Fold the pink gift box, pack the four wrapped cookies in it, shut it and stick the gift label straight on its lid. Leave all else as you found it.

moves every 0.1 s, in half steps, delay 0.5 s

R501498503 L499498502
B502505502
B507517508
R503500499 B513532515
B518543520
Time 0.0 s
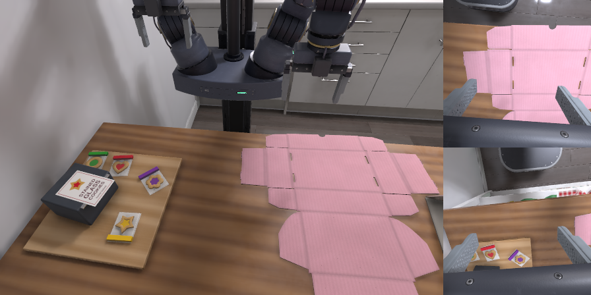C547 R460570412500600500599500483110e427502482 L550591375500600500599500483110e575505444

B519546521
B518542520
B513532515
B507516508
hold
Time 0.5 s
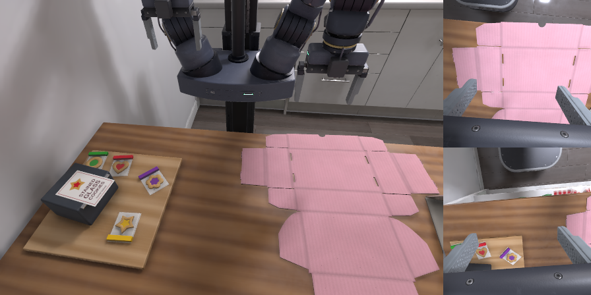C547 R470570406500600500599500486110e433502477 L561590371500600500599500486110e582505442

hold
L499500502
hold
hold
hold
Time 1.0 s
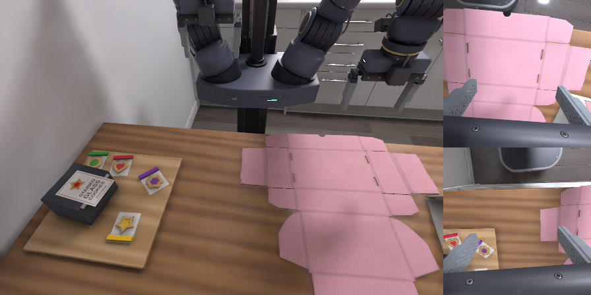C547 R491570395500600500600500491110e451502463 L583591365500600500600501491110e602505436

hold
R526532499498500499460 L524522514499500502460
R552566494499500497460 L547546526501500503460
R567586493499500497460 L562558532501500503460
R567584493499500497500 L561556531501500503500
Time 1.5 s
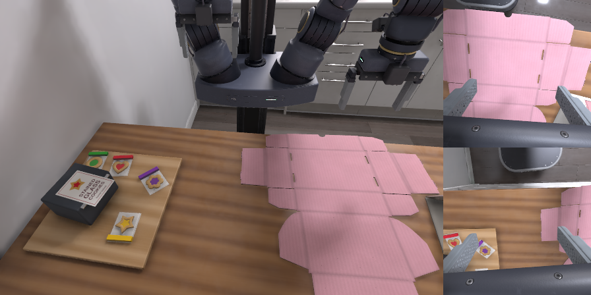C547 R490570395500600500600500491110e451502463 L582591365500600500600500491110e601505436

R566584495500500496461 L561556531498500503500
R566582495499500495500 L559556530498500503465
R567584493 L559556533501500503500
R565582492498500496500 L558556532501500503500
R567584493499500495500 L561558531
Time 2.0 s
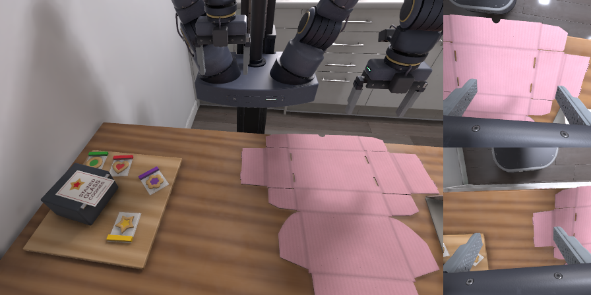C547 R501586394501600500600499491085e455502452 L593602371498600501600502491095e604505438

R564582494 L556558531501500503500
R564586494 L548562529
R561588492498500496500 L533564522499498502500
R550586495 L517564515
R534582497 L502564508
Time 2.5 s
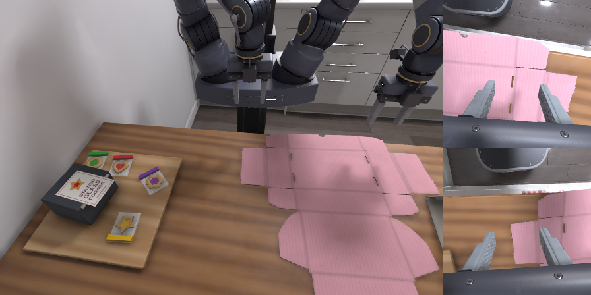C547 R518607391504600500599496491060e466506435 L608616378495600500599505491060e608507438

R519574500499500497500 L495554504500500500500
R511566502 L495542501
R503550502 L496530502
R499532502 L496522502
R497514501 L499510502
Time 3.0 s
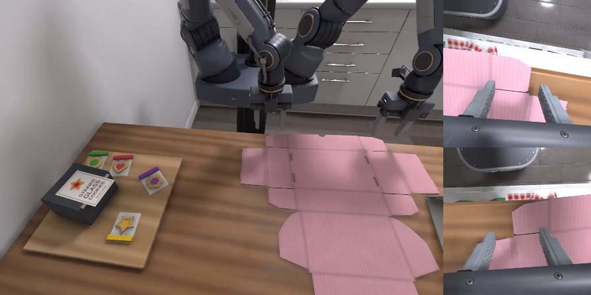C547 R532629390506600499599494491060e482515419 L616633383493600500599507492060e612512430

L499504502
hold
hold
R506504501502500501500 L493502500500502500500
R516502500501500503500 L487502502499502497500
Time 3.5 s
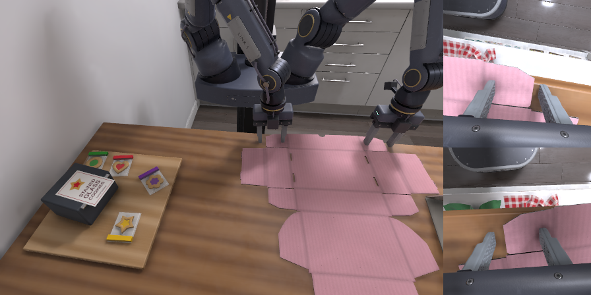C547 R534640390507600499599493491060e488520414 L615641383493600500599507492060e614516424

R522502499 L483500501
R519502500 L480500502
R516500500 L483500501
R515500502 L483498501
R513494501 L485492502
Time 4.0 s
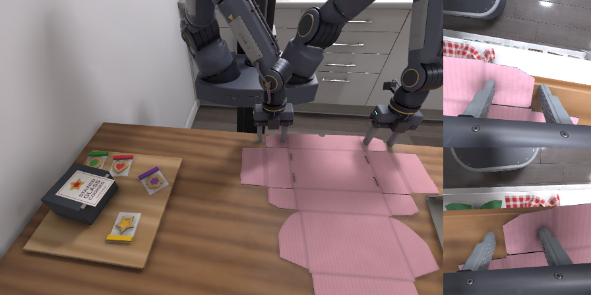C547 R535641389505600500599495491061e490521414 L615641383496600500600504492061e612515423

R513486501 L485486502
R516472500 L482474503
R519462500 L479466504
R523458500 L474462505500500504507
R529462498499500495506 L469466505
